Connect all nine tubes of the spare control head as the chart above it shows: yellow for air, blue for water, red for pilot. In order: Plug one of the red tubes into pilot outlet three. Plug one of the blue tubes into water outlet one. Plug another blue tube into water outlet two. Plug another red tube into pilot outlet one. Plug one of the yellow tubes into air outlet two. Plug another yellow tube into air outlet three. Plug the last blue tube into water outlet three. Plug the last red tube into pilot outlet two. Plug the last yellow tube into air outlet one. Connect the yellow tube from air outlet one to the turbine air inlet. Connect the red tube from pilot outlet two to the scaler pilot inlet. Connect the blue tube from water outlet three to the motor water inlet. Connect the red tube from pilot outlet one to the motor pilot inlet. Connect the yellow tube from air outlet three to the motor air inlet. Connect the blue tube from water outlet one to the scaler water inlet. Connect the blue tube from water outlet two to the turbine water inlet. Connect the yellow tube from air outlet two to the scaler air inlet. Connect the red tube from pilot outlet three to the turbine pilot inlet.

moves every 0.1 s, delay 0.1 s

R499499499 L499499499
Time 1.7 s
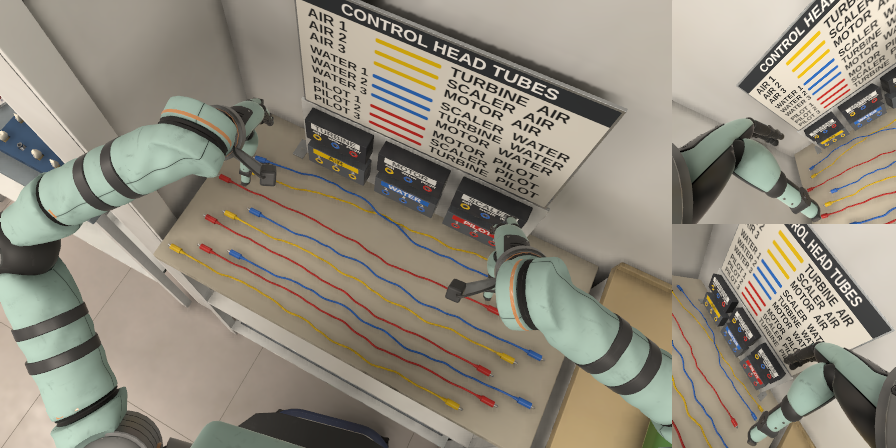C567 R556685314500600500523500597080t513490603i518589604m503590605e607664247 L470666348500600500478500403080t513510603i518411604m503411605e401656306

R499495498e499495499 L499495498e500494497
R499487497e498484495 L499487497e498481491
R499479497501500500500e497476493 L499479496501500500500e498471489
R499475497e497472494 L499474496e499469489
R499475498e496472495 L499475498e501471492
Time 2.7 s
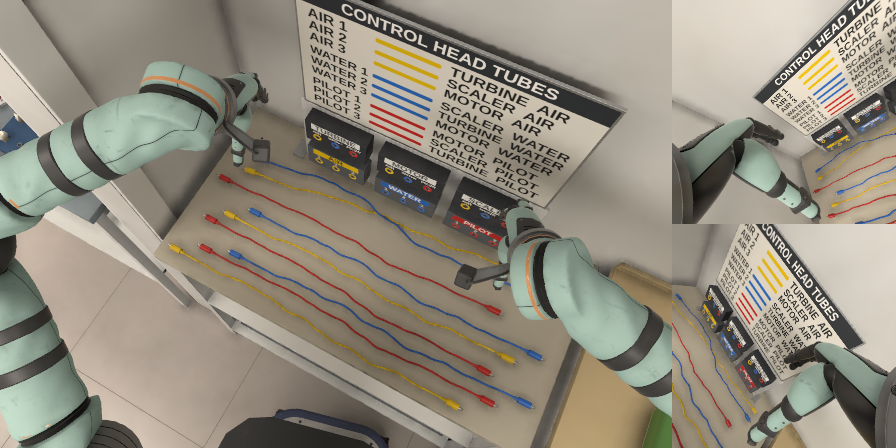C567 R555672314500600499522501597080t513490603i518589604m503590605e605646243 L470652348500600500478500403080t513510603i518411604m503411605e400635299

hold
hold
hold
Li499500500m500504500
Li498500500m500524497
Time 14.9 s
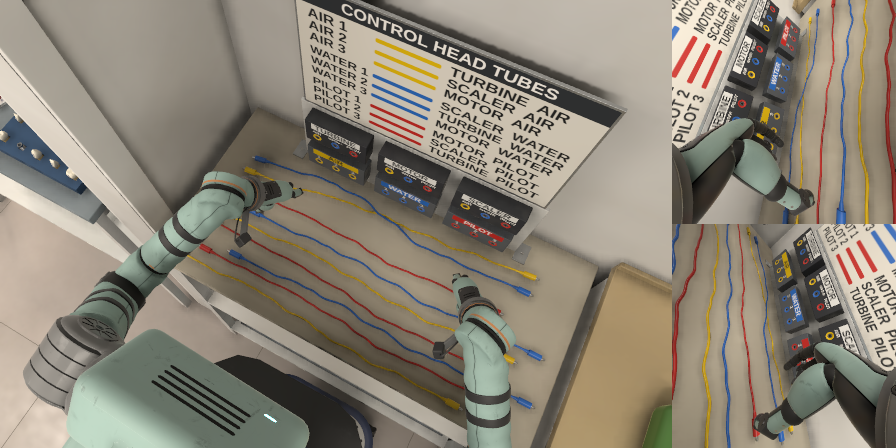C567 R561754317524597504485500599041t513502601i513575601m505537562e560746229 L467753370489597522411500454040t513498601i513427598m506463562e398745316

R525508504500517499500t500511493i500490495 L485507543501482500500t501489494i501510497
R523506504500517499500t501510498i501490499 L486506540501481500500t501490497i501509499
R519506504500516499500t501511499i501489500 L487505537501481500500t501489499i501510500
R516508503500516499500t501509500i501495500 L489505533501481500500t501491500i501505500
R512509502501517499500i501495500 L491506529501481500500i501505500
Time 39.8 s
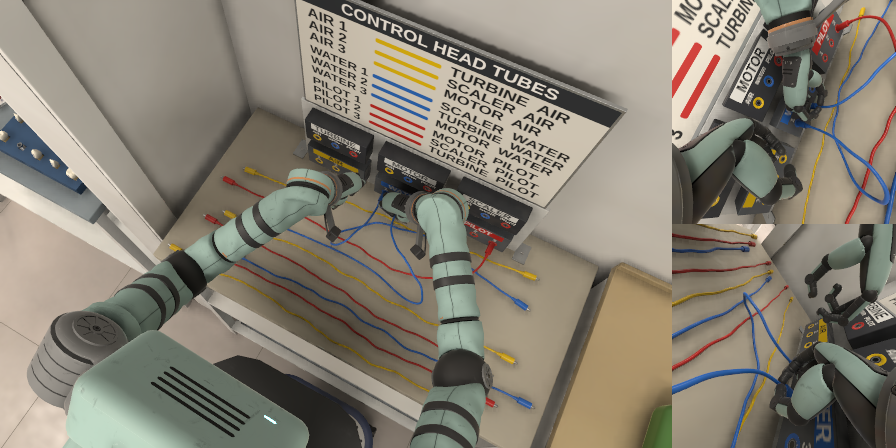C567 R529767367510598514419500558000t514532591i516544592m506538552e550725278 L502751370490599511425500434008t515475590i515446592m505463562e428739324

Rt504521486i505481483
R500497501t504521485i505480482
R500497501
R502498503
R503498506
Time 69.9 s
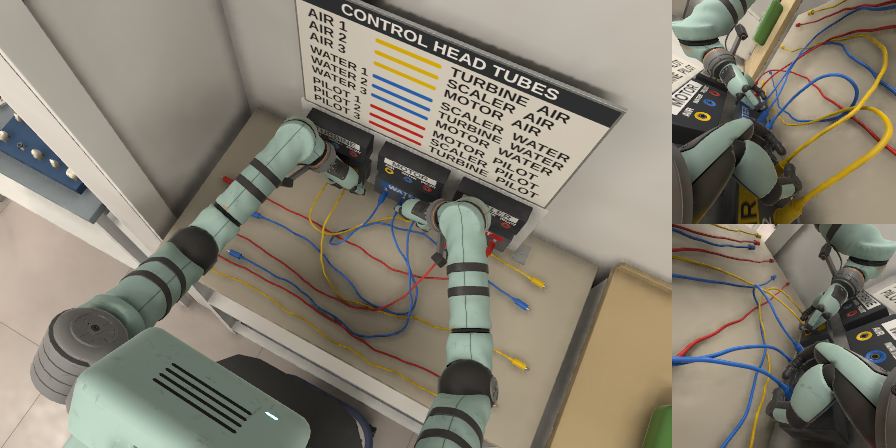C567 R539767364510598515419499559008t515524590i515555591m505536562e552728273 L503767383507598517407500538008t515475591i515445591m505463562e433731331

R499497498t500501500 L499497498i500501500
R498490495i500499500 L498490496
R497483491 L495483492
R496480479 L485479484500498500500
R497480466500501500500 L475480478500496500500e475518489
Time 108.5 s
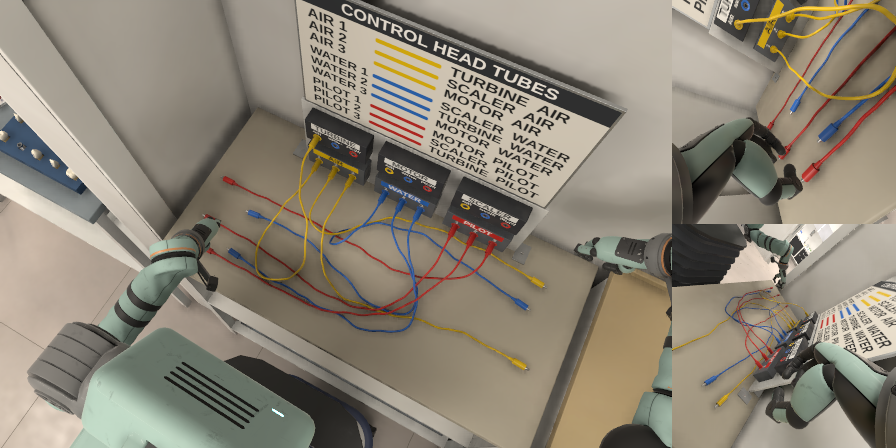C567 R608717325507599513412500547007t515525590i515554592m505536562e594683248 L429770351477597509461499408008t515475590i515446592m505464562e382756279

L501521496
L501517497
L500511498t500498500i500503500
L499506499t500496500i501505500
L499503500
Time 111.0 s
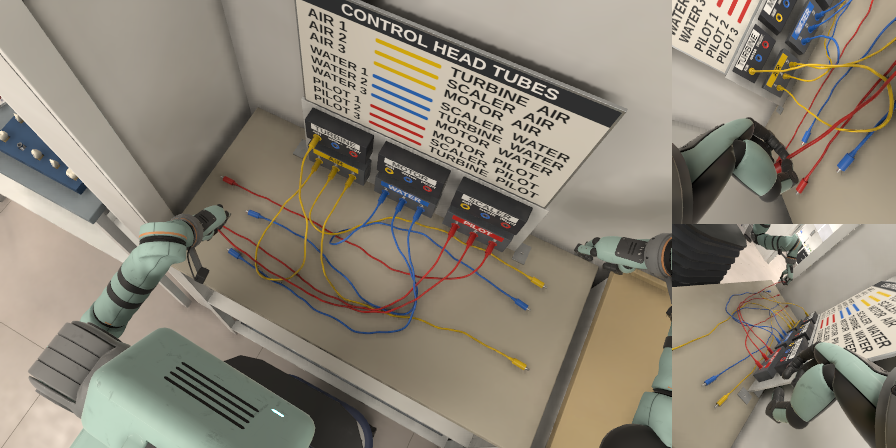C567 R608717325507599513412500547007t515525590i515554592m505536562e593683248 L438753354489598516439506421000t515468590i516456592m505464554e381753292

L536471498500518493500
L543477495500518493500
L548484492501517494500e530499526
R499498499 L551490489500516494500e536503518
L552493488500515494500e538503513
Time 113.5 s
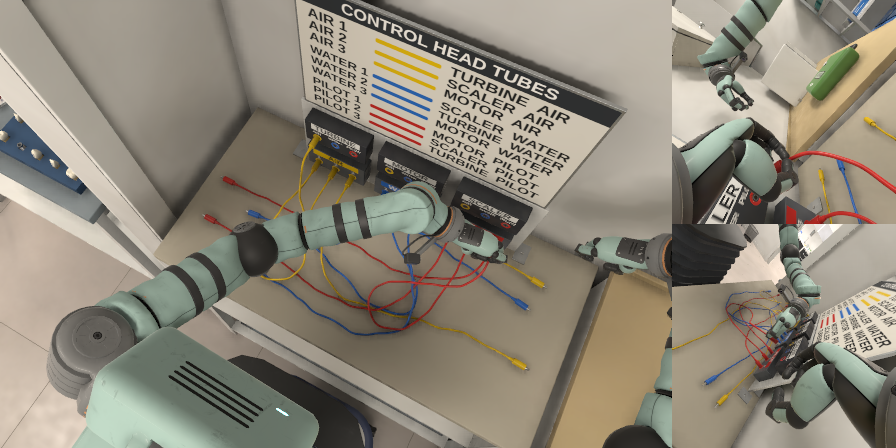C567 R608717325507599513412500547007t515525590i515554592m505536562e594683247 L571742335544589495416544532000t515468590i516456592m505463553e463718328

L501500506e507491500
L500499502e504491502
L499499501
hold
hold
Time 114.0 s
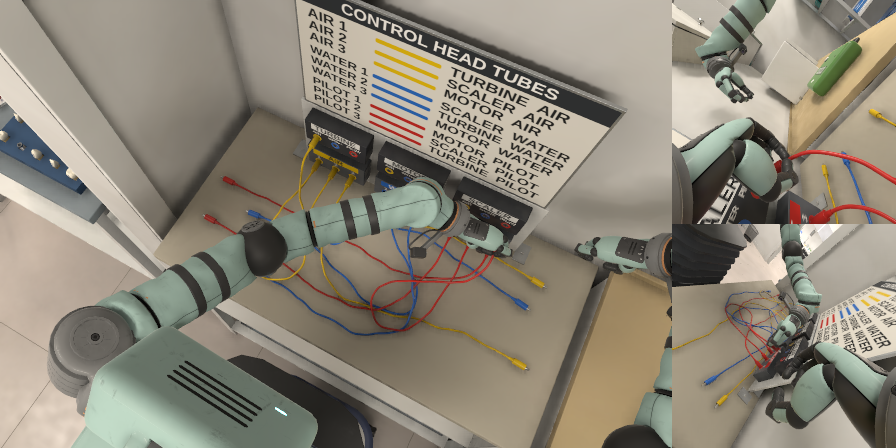C567 R608717325507599513412500547007t515525590i515554592m505536562e594683247 L574743338545589496416543532000t515468590i516456592m505463553e466714327

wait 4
L497498499
hold
hold
hold
L501500504498501501500
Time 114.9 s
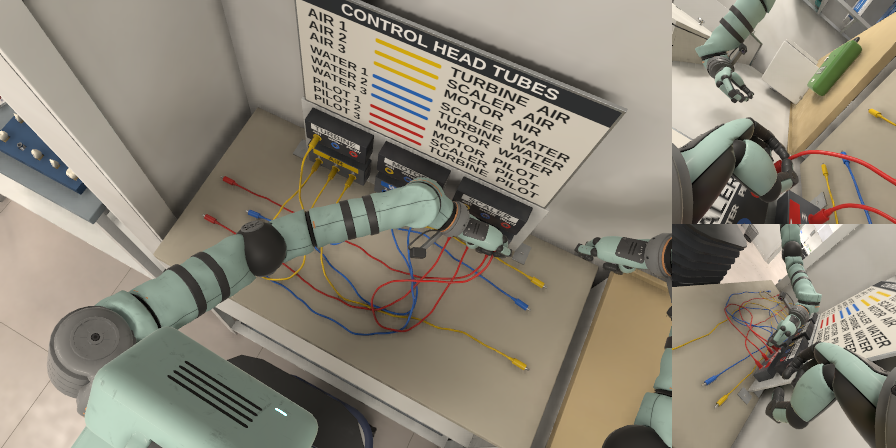C567 R608717325507599513412500547007t515525590i515554592m505536562e594683247 L573743338545589496416543532000t515468590i516456592m505463553e465714328

L504501508495501502500
L504501506
L502499504
L500498504
L499497503
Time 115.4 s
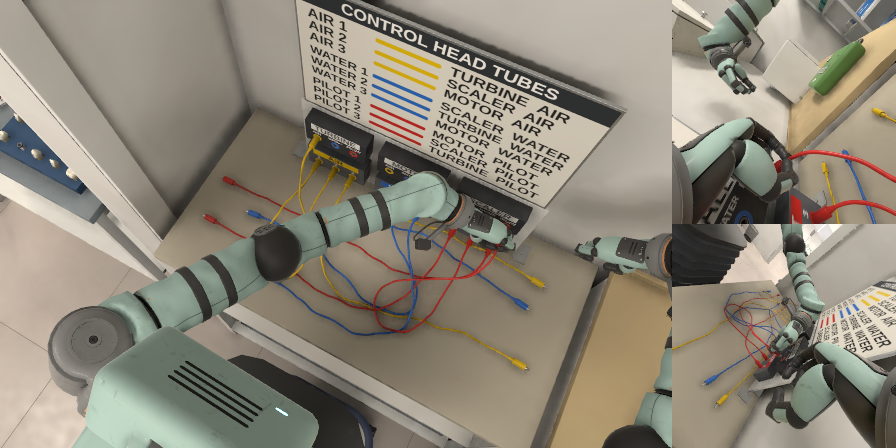C567 R608717325507599513412500547007t515525590i515554592m505536562e594683247 L576744341543590491415543531000t515468590i516456592m505463553e472708323

L498496501
L496495501e501494503
L496494501e500494504
L496493503501499500500e499496504
L496492504505497498500e488505513
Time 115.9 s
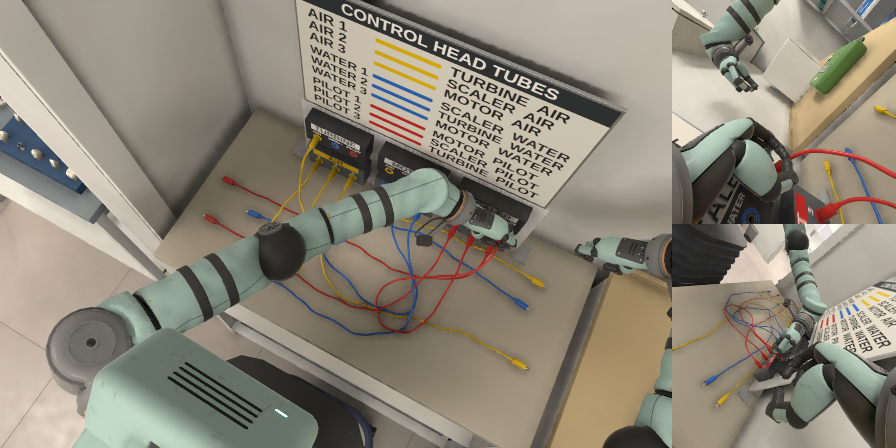C567 R608717325507599513412500547007t515525590i515554592m505536562e594683247 L576744342543590491415543531000t515468590i516456592m505463553e474704323

L496494504509495496500e480511519
L496496503510495496500
L497498502510495496500
L498498501506497497500
L498497501
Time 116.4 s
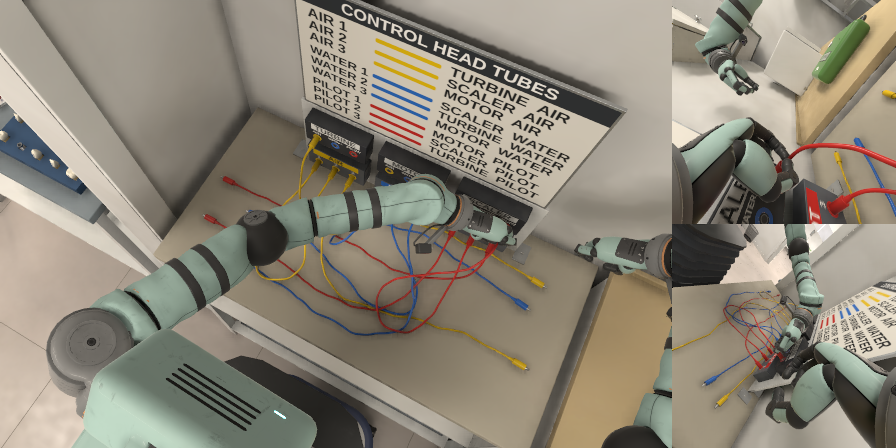C567 R608717325507599513412500547007t515525590i515554592m505536562e594683247 L576742344547588508415543531000t515468590i516456592m505463553e466707331

hold
hold
L498497504
L499498506
L500498507
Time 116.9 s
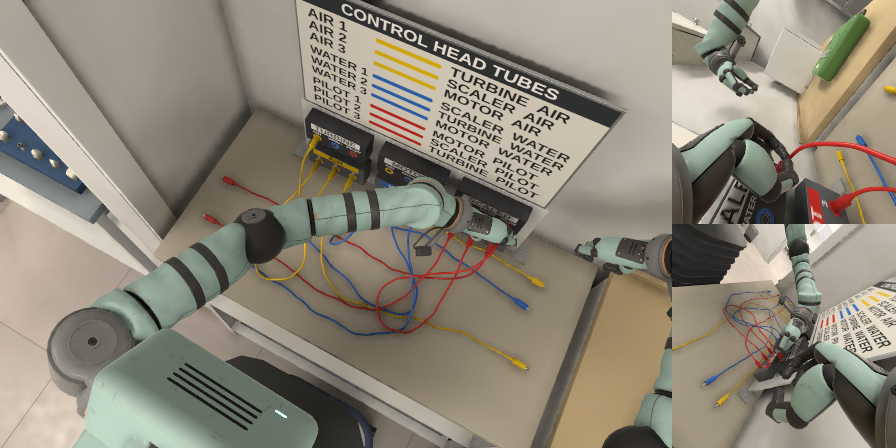C567 R608717325507599513412500547007t515525590i515554592m505536562e594683247 L576742344548587509415543531000t515468590i516456592m505463553e466708331

L501499508
L501500509
L501500509
hold
L499498506
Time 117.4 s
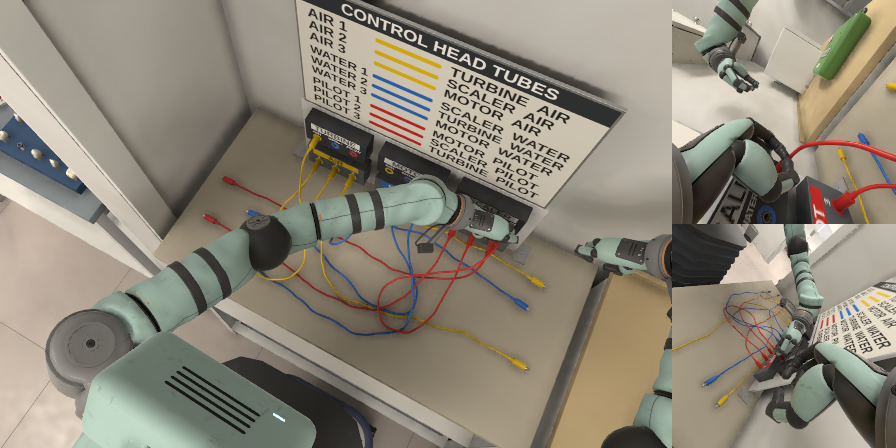C567 R608717324507599513412500547007t515525590i515554592m505536562e593683248 L577742345548587509416543532000t516469589i516457592m505463553e468707328

L498498505
L497497503
L496496501
L496496500
L496496500
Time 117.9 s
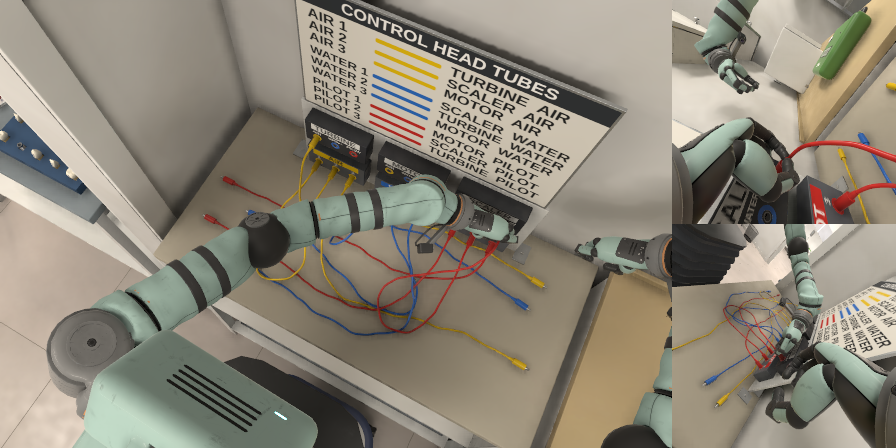C567 R608717325507599513412500547007t515525590i515554592m505536562e593683248 L577742345548587510415543531000t516468590i516456592m505463553e467707330

hold
hold
hold
L496497499
Lm500499499
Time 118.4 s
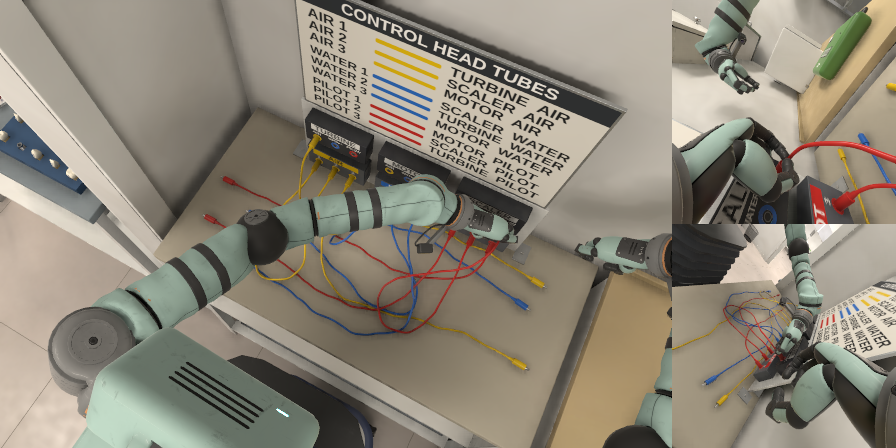C567 R608717325507599513412500547007t515525590i515554592m505536562e594683247 L577742345548587509415543531000t516468590i516456592m505463553e466707330

Lt501485491i503514489m500500501
Lt500497498i501501496m500501506
Lt499506501i499491499m500501506
Lt499507501i498490499m500501507
Lt499508501i498491500m500500505
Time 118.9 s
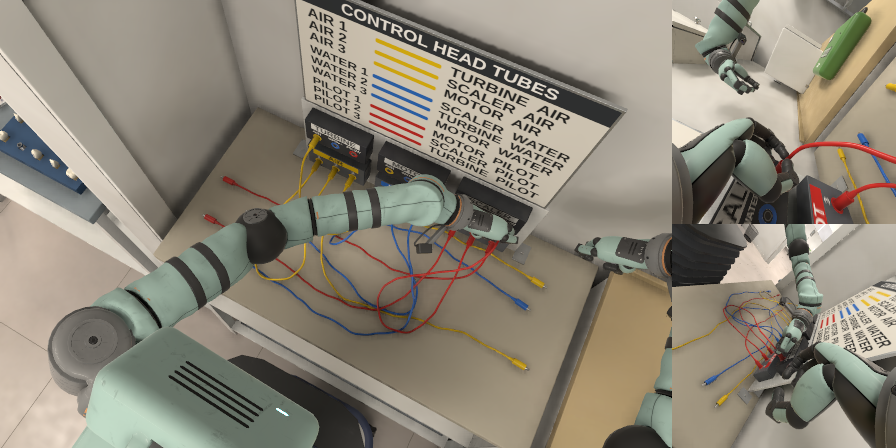C567 R608717325507599513412500547007t515525590i515554592m505536562e594683247 L576742345548587510415543531000t515469590i516453591m505464558e466708331

L498498498t500503500i499496500m500500502
Lm500499501
L497497498i500501500
L493491497m500500501
L487484494
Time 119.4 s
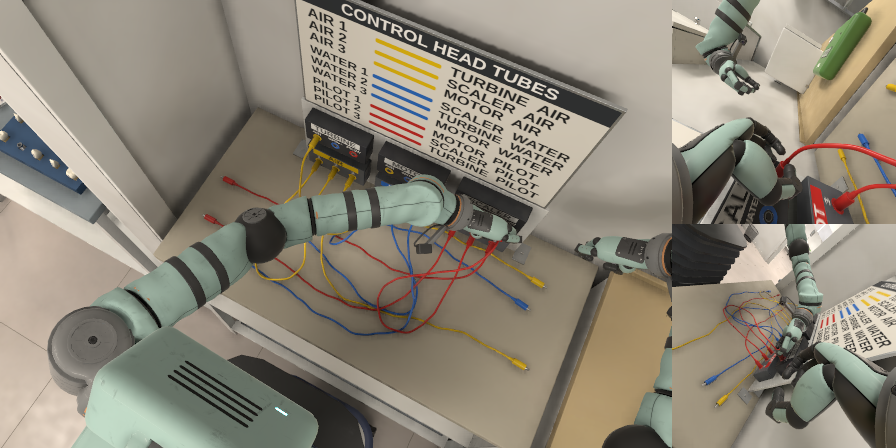C567 R608717325507599513412500547007t515525590i515554592m505536562e594683247 L576742345548587510415543531008t514475590i515445591m505463562e466707331

L479481486500499500500
L471483478500498500500
L464489469500498501500
L459494465499497502500
L454496475498494503500
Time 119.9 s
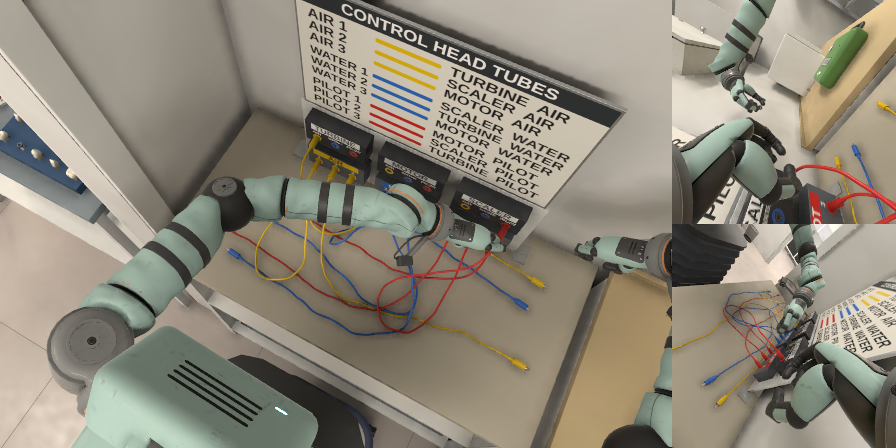C567 R608717325507599513412500547007t515525590i515554592m505536562e594683247 L564734336547587512414543529008t515475590i515446591m505464563e451702343

L449497489498490503500
L448500501498488504500
L451501509498488504500
L470500507499493503500
L490500502
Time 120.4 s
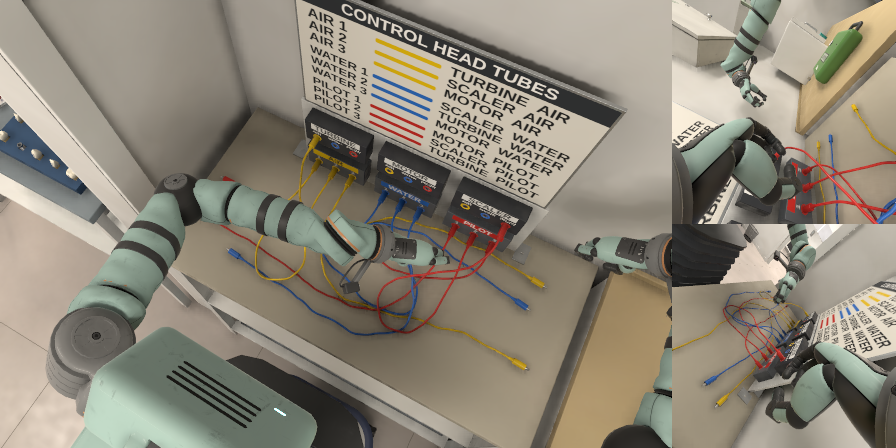C567 R608717325507599513412500547007t515525590i515554592m505536562e594683247 L538734331540590517408539511008t515475590i515446591m505464563e429711348

hold
hold
hold
hold
Le501511496
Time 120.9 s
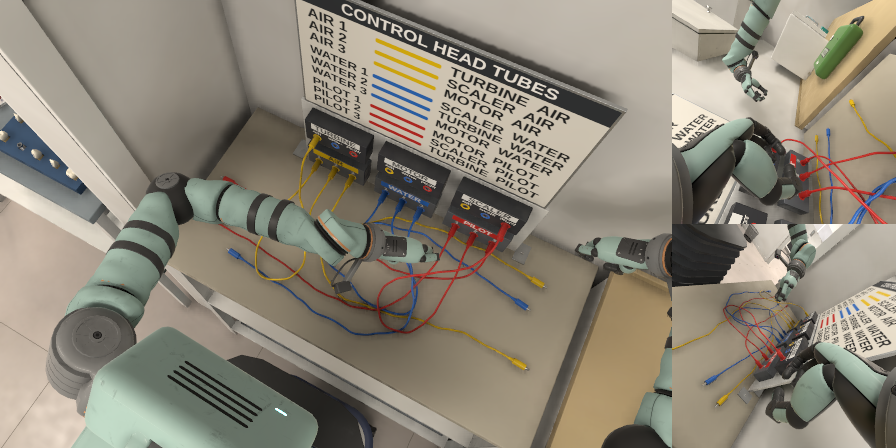C567 R608717325507599513412500547007t515525590i515554592m505536562e594683247 L536735332538591518408537509008t515475590i515446591m505464563e427711349

Le503531486
L499498499e505543478
Le508545472
Le512544467
Le515540462
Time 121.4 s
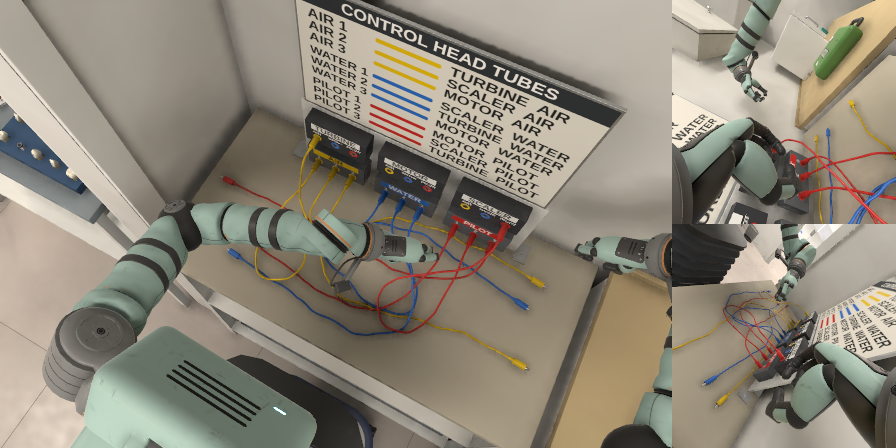C567 R608717325507599513412500547007t515525590i515554592m505536562e594683247 L536734332538591517408537510008t515475590i515446591m505464563e431732336

L498499500e513529468
Le507513484
hold
hold
L478501506499493502500
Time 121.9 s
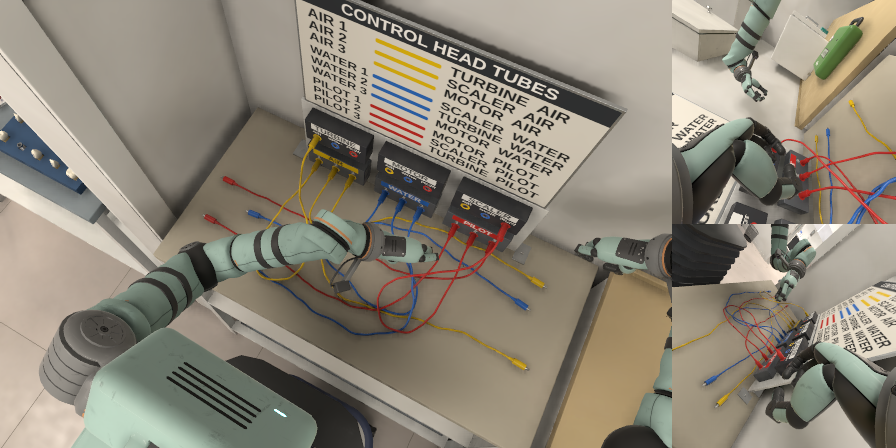C567 R608717325507599513412500547007t515525590i515554592m505536562e594683247 L535734332538591517408537510008t515475590i515446591m505464563e434739328

L457502512498487504500
L449502513498486504500
L447502513498486504500
L448502514499487505500e466506497
L449502514499487505500e466504496
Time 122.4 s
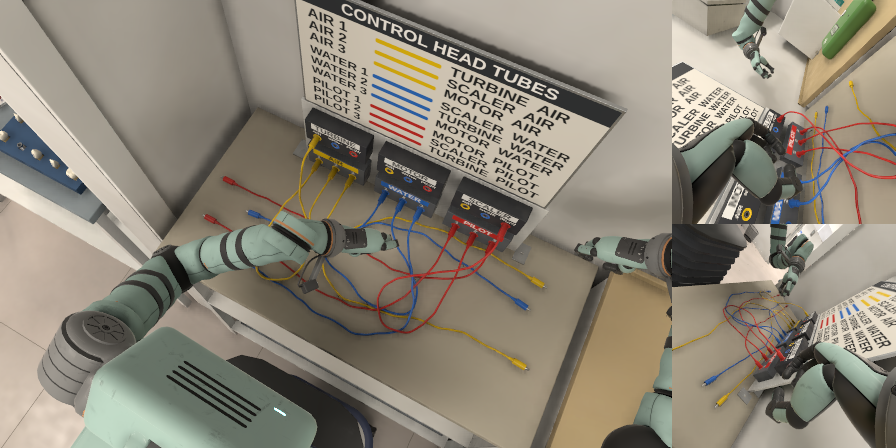C567 R608717325507599513412500547007t515525590i515554592m505536562e594683247 L514736338529593522406532489008t515475590i515446591m505464563e419743327

L449503514498486505500e464501496
L448502514498486505500e464498496
L448502514498487505500e463496495
L448503514498486506500e463495493
L449507512498485506500
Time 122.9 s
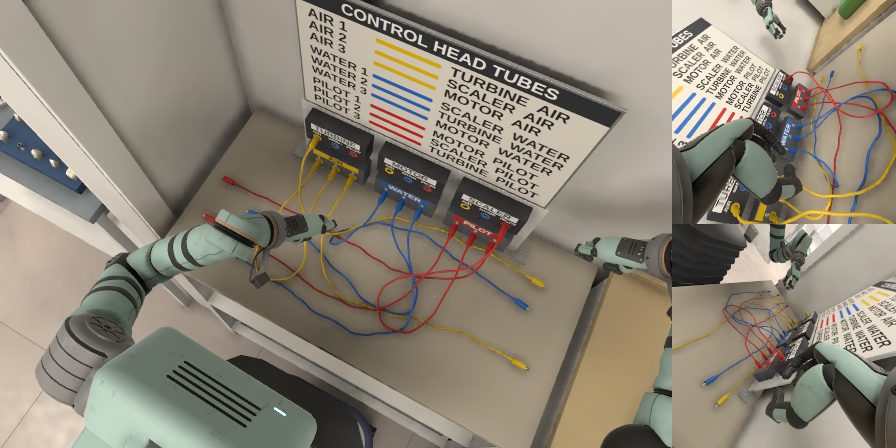C567 R608717325507599513412500547007t515525590i515554592m505536562e594683247 L486738345515596524409523465008t515475590i515446591m505464563e398744323

L451511511498484506500
L455516509498483506500
L459521506498482506500
L464526503498482507500e484507475
L469529501498482507500
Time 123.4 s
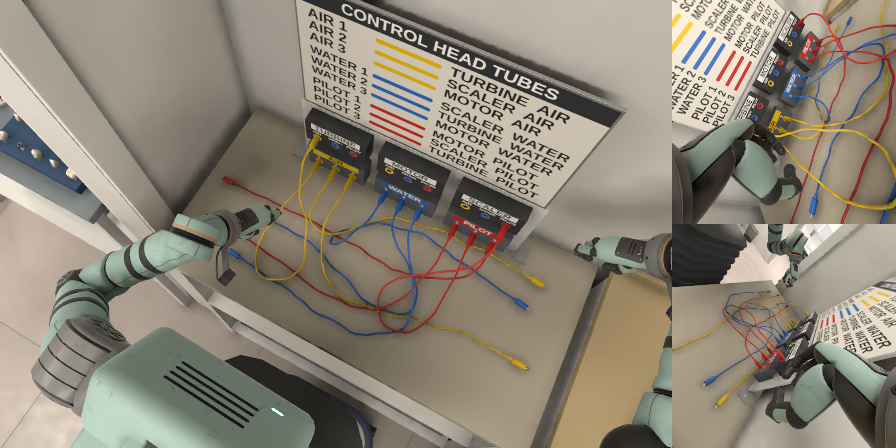C567 R608717325507599513412500547007t515525590i515554592m505536562e594683247 L460746351498598522423513438008t515475590i515446591m505464563e380743314

L475530499498483506500
L479531497498484506500
L484527496499486505500
L489522497499490504500
L493515497499493502500
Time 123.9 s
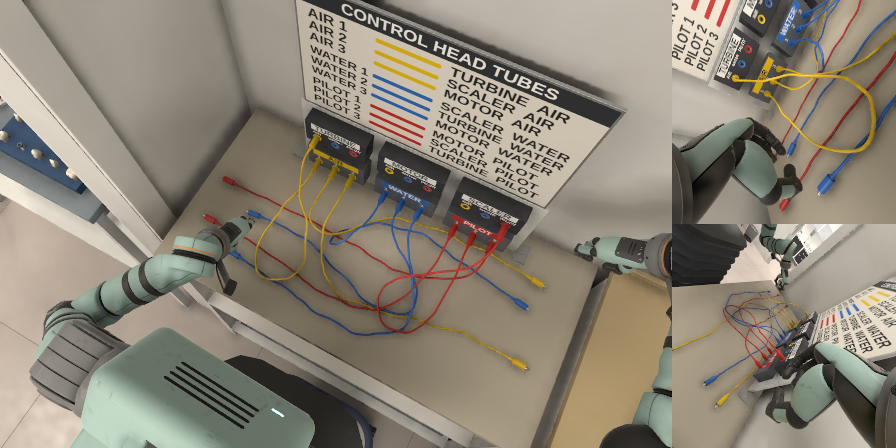C567 R608717325507599513412500547007t515525590i515554592m505536562e594683247 L446763350482597515445503417008t515475590i515446591m505464563e376748300

L496508498500496501500
L497504499500498501500
L498502499
L499500499500499500500
hold
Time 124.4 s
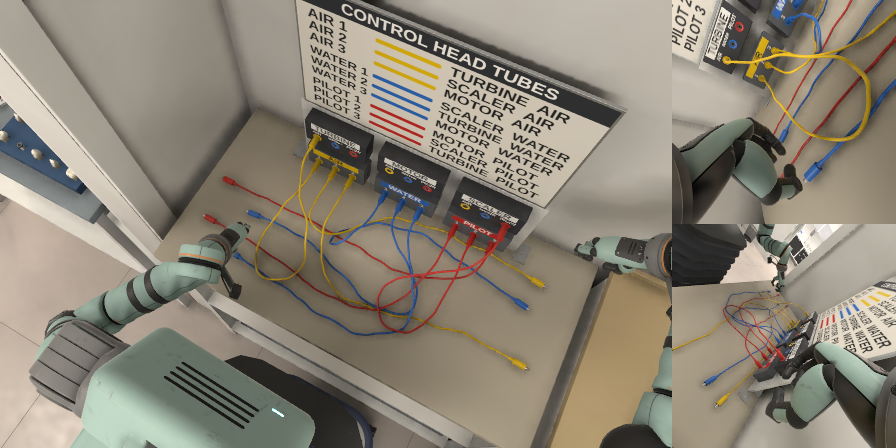C567 R608717325507599513412500547007t515525590i515554592m505536562e593683248 L444768349478597512451500413008t515475590i515446591m505464563e377749297

L500498499500500500500
hold
L499500499
L501506497500499500500
L502513495500498500500
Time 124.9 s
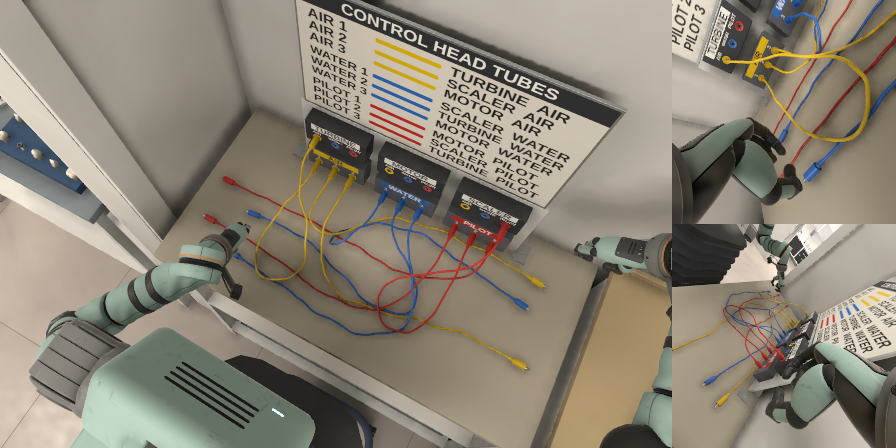C567 R608717325507599513412500547007t515525590i515554592m505536562e594683248 L444769349478597512451500413008t515475590i515446591m505464563e377750297

L502518495500498500500
L502520495
L501517497500499500500
L500511498t500498500i500502500
L499506499t500496500i500505500
